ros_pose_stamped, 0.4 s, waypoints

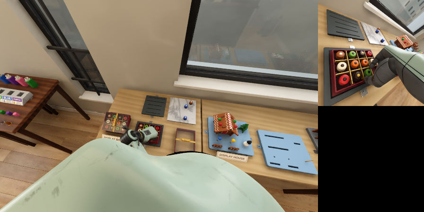R 259 316 51, 0 0 -100, 98 -19 0, 19, tips 19 30 149, 20 82 150, 9 53 84, -13 49 75. Base. Head 44 56. Camera 81 49 915, 40 39 -83, 69 -72 0
pose: {position: {x: 0.2593, y: 0.3160, z: 0.0508}, orientation: {x: -0.771, y: -0.637, z: -0.001, w: 0.001}}
gripper: {position: 0.0187}
thumb: {thumb_x: 0.0188, thumb_y: 0.0297, thumb_z: 0.1487}
index: {index_x: 0.0201, index_y: 0.0821, index_z: 0.1502}
middle: {middle_x: 0.0085, middle_y: 0.0529, middle_z: 0.0836}
ring: {ring_x: -0.0133, ring_y: 0.0492, ring_z: 0.0749}
base: {forward: 0.0000, left: 0.0000, turn_left: 0.000}
head: {pan: 0.767, tilt: 0.979}

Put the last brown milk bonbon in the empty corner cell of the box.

pose: {position: {x: 0.2720, y: 0.3152, z: 0.0763}, orientation: {x: -0.771, y: -0.637, z: -0.001, w: 0.000}}
gripper: {position: 0.0174}
thumb: {thumb_x: 0.0199, thumb_y: 0.0312, thumb_z: 0.1489}
index: {index_x: 0.0197, index_y: 0.0815, index_z: 0.1508}
middle: {middle_x: 0.0078, middle_y: 0.0533, middle_z: 0.0880}
ring: {ring_x: -0.0133, ring_y: 0.0485, ring_z: 0.0795}
head: {pan: 0.764, tilt: 0.979}
